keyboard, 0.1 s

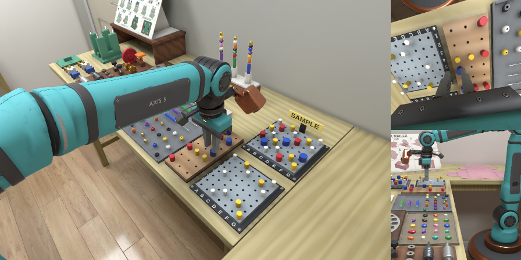R 19 509 530, 1 100 0, -66 1 75, 23. Camera 565, -4 65 76, 100 6 0

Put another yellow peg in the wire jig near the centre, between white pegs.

> a9 f4 w4
